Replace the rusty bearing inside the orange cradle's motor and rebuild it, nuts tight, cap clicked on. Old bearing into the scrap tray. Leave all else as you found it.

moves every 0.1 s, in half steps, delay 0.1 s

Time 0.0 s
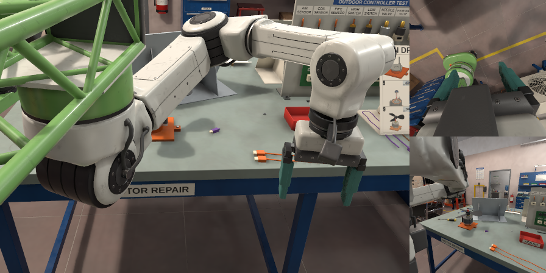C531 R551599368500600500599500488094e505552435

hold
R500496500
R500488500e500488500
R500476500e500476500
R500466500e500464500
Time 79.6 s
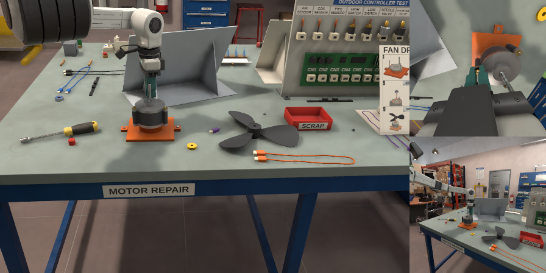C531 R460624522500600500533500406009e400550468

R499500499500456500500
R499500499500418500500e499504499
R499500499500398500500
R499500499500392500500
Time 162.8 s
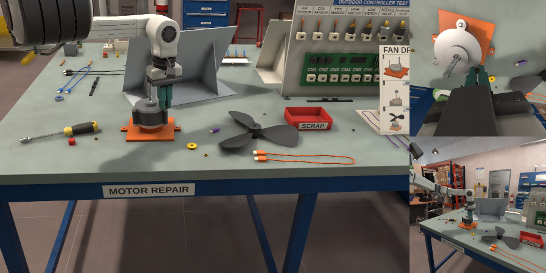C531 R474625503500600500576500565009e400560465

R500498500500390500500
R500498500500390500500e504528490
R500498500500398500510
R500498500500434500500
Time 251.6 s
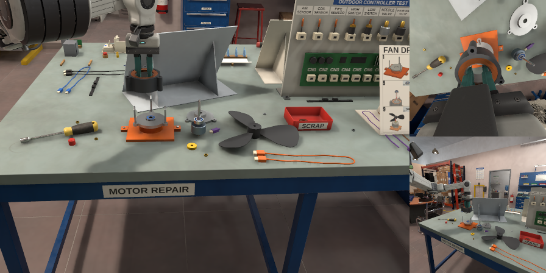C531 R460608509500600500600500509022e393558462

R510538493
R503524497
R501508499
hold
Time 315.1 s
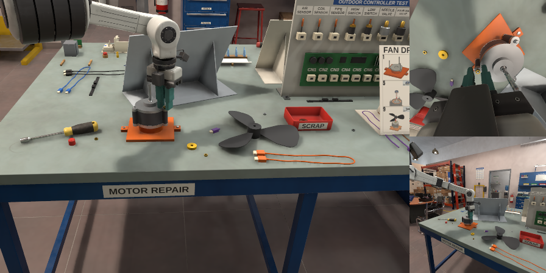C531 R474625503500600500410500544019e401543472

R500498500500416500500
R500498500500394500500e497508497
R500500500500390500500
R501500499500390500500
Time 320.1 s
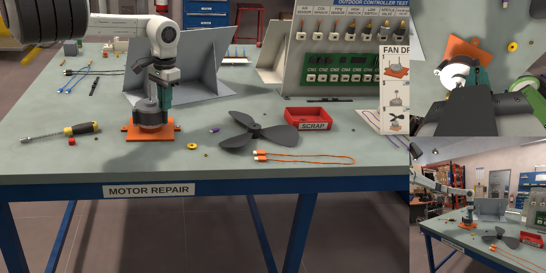C531 R474625503500600499553499415009e400553469

R501500501501610499500
R501500501501610499500e500480506
R500500500501610499500
R500500500503610500500
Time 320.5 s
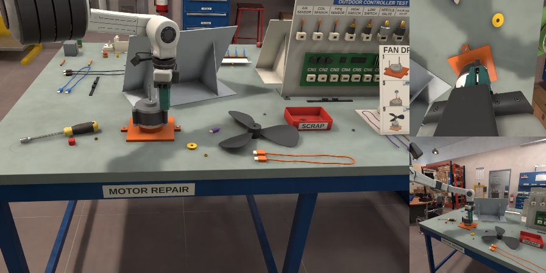C531 R474625503500600499476499403009e400549470

R500500500503610500500e503482506
R500500500500610500500
R500500500500610500500
R500500500500610500500e506484506
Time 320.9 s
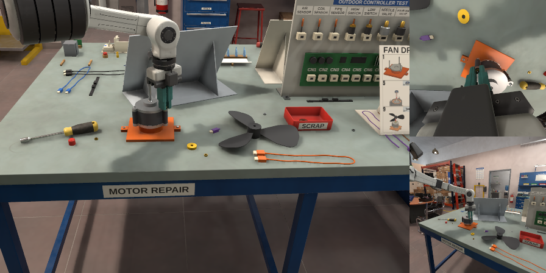C531 R474625503500600500413500450009e401546471

R500500500500610500500
R500500500500612500500
R500500500501612499500e500486503
R500500500501586499510
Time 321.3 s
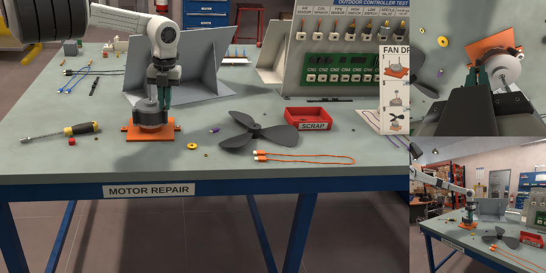C531 R474625503500600500404500529009e401543472

R500500500500542500500
R500500500500512500500
hold
hold
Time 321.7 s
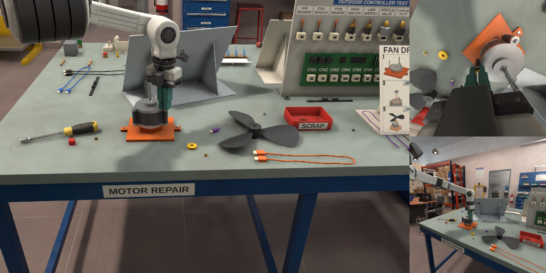C531 R474625503500600500411500547013e401542472

hold
R500500500500476500500
R500500500500432500500
R501500499500400500500e497508497
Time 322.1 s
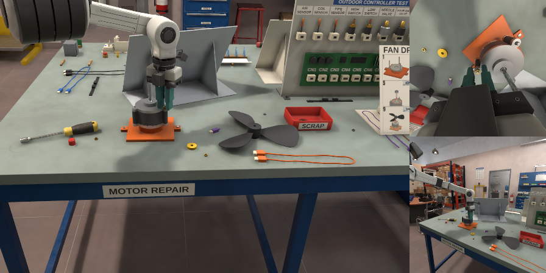C531 R474625503500600500403500526019e401543472

R501500499500390500500
R500500500500390500500
R500500500500390500500e500514497
R501500499500390500500
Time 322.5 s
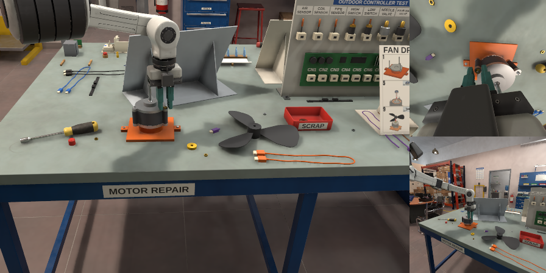C531 R474625503500600500414500449019e401546471

R501500499500390500500e500512497
R499500499499390499500
R500500500500390500500
R500500500499390501500e503516497
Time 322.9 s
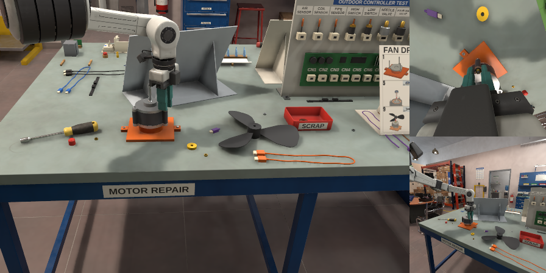C531 R474625503500600500478500403019e400550470

R501500499500390500500
R500500500500390500500e497516494
R499500499500390500500
R500500500500390500500
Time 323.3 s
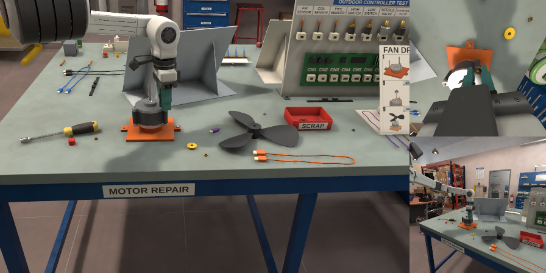C531 R474625503500600500546500411019e400552469

R501500499499390499500e497520491
R500500500500390500500
R500500500500390500500
R500500500500390500500e502526490
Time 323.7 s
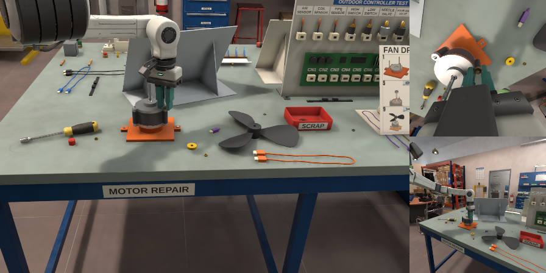C531 R474625503500600500598500481019e400558467

R501500499499390499500
R500500500500390500500e503524492
R499500499500390500500
R500500500500390500500e504526490
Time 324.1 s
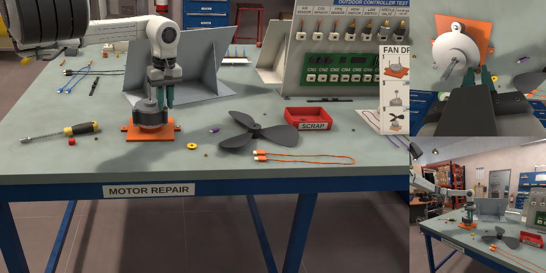C531 R474625503500600500582500558019e401564465

R500500500499390499500
R500500500500390500500
R500500500500390500500e507530487
R501500499500414500500
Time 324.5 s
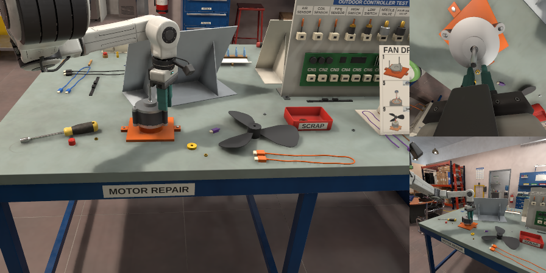C531 R474625503500600500515500599019e402570462

R501500499500456500500
R501500499
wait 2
R500498500500500500481
hold
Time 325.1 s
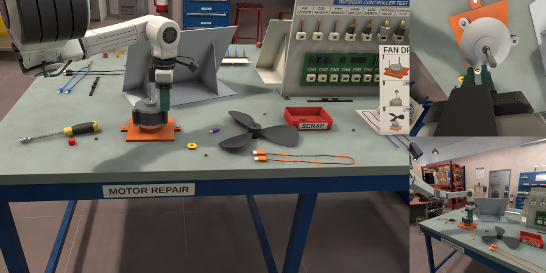C531 R474625503500600500496500600019e402572461

hold
R500500500500508500500
R499500501500546500500
R499500501500586500500e493472513
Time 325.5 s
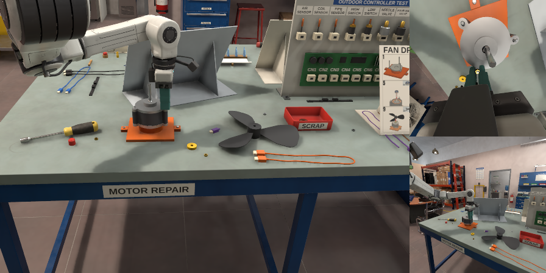C531 R474625503500600500509500600009e402571462

R499500501500606500500
R499500501500610500500e493464515
R499500501503612500500
R499500501503612500500
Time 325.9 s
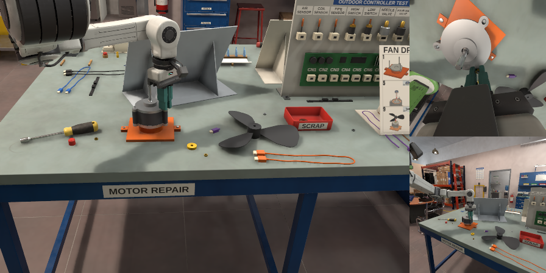C531 R474625502500600499576500564009e401564465

R500500503503610500500e497470511
R500500503500610500500
R500500503500612500500e500472511
R500500503503612500500
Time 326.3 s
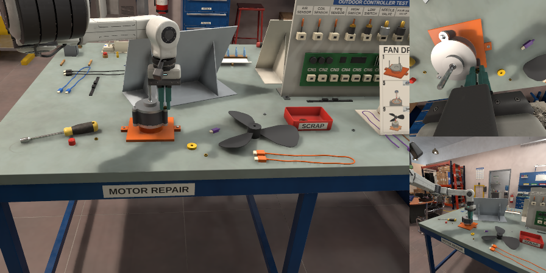C531 R474625502500600499599500490009e400559467

R500500503503612500500e498472510
R501500501501612499500
R501500501501612499500e501474510
R501500501501612499500
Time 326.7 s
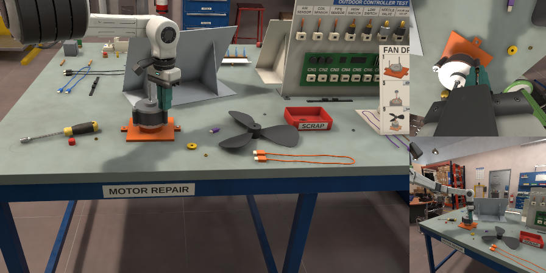C531 R474625503500600499561500421009e400553468

R501500501501612499500
R501500501501612499500e505478509
R501500501500612500500
R501500501501610499500
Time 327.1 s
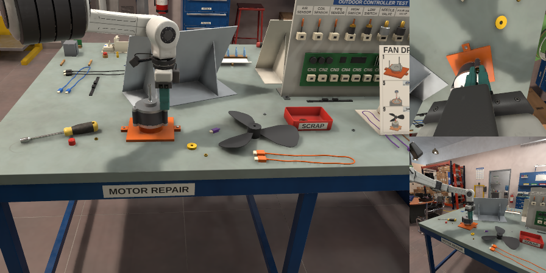C531 R474625503500600499485499401009e400549470

R503500500501610499500e503482506
R503500500501612499500
R501500499501610499500
R501500499501610499500e503482506
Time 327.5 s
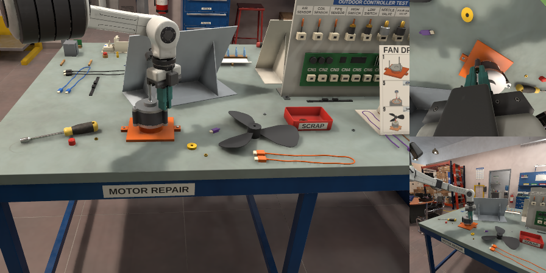C531 R474625503500600500418500442009e401546471

R501500499500610500500
R501500499500612500500
R501502499500612500500
R500502500500604500510e504488504
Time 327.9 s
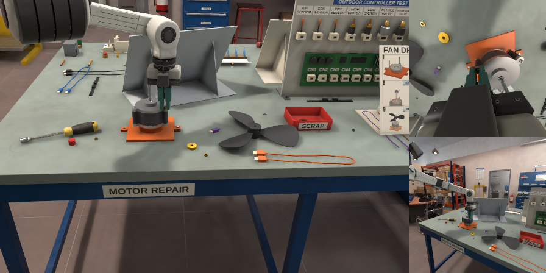C531 R474625503500600500402500519009e401543472

R500502500500566500500
hold
hold
hold
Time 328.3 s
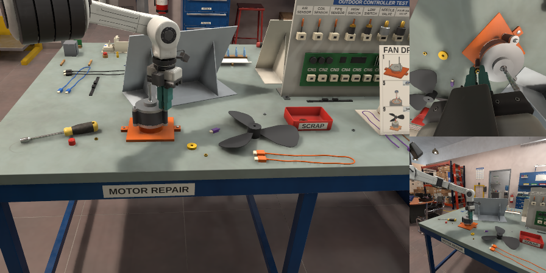C531 R474625503500600500412500547014e402542472

R499502499
R499500499500492500500
R499500499500454500500
R499500499499414499500e497508497
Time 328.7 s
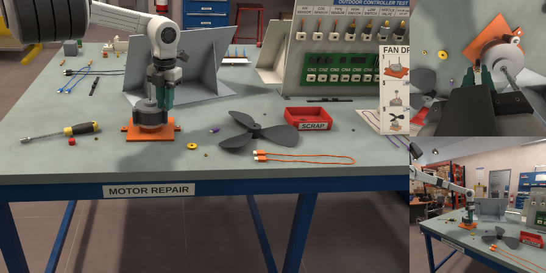C531 R474625503500600500406500535019e401542472

R500500500500394500500
R500502500500390500500
R501502499500390500500
R500502497500390500500e499516496
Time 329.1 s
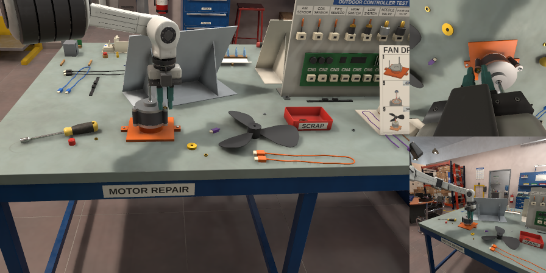C531 R474625503500600500405500468019e401544471

R501502499500390500500
R500500500499390499500e500512497
R501500499499390499500
R501502499500390500500
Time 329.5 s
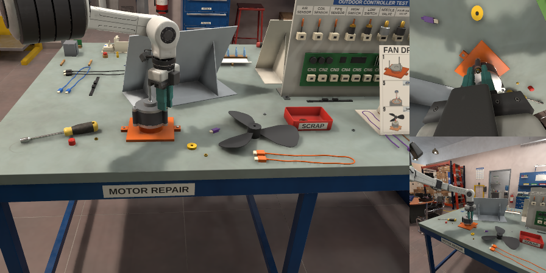C531 R474625503500600500467500406019e400548470

R501502499500388500500e502518496
R500500500500388500500
R499500499500390500500
R499500499500390500500e499520493
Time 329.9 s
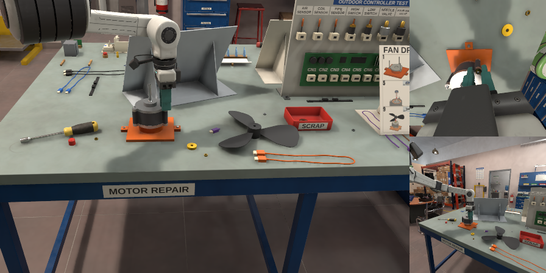C531 R474625503500600500545500411019e400553469

R500500500499390499500
R500502500499390499500e503520494
R500500500500390500500
R501502499499390501500
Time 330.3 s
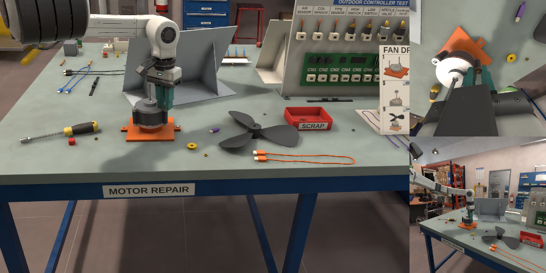C531 R474625503500600500596500471019e400557467

R500500500500390500500e502526490
R501500499500390500500
R499500499500390500500e502526490
R500500500499390499500
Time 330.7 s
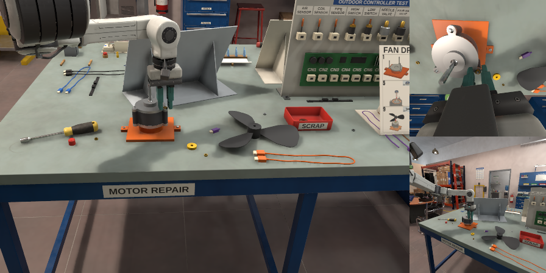C531 R474625503500600500587500549019e401562465

R500500500500390500500e503528489
R500502500500390500500
R501502499500390500500e506530486
R500500500500396500500
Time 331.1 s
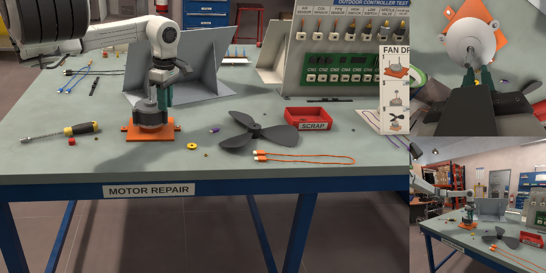C531 R474625503500600500525500597019e402569463

R500500500500434500500
hold
R500500500500496500500
hold
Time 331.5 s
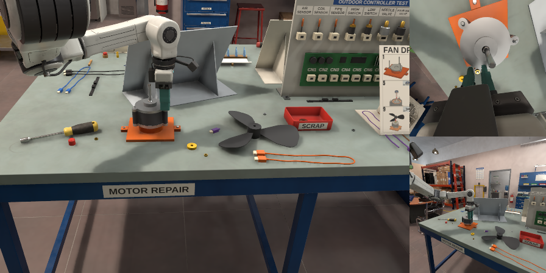C531 R474625503500600500496500600019e402571461

hold
R500500500500500500481
hold
hold
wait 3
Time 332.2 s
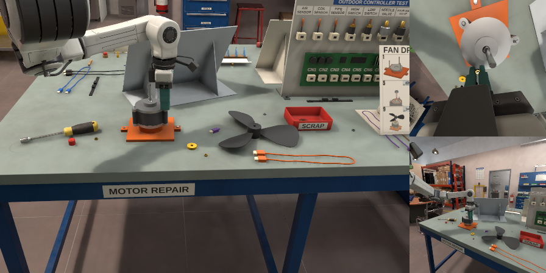C531 R474625503500600500496500600009e403571461

R500500500500508500500
R500500500500546500500e494482508
R500502500501586499500
R500502500501606499500e491466514
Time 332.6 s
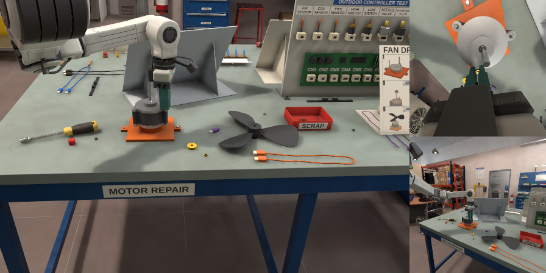C531 R474625503500600500527500596009e402569463

R500502500500608500500
R500502500501594501500
R500502500500576500500
R500502500500568500500e497480508
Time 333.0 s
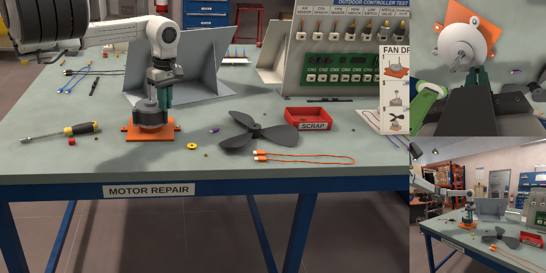C531 R474625503500600500581500558009e401564465

R500502500500566500500
R500502500500566500500
R501502501501566499500
R501502501501566499500e498480507
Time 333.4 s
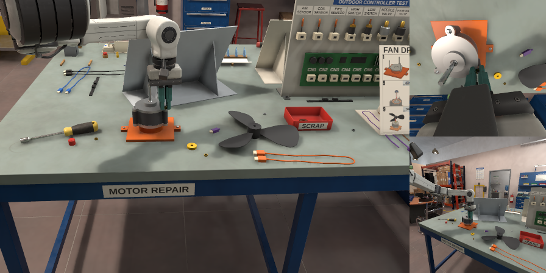C531 R474625503500600500599500515009e400560466

R501502501500562500500
R500502500500542500500
hold
R500502500
